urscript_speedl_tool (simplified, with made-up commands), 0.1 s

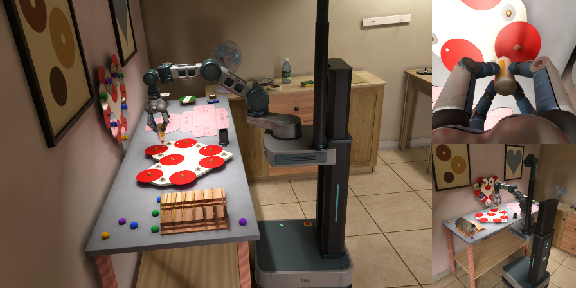R -345 667 1729, 1 100 0, -78 0 63, 29, tips 0 -23 157, 25 0 157, 0 26 157, -24 0 157. Base. Camera 793, -4 41 91, 100 9 0

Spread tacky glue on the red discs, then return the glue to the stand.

speedl(in_tool([0.000, 0.000, 0.000, 0.00, 0.00, 0.00]), a=5)
rq_move(231)
set_thumb([0.000, 0.000, 0.000])
set_index([0.000, 0.000, 0.000])
set_middle([0.000, 0.000, 0.000])
set_ring([0.000, 0.000, 0.000])
set_base([0.000, 0.000, 0.00])
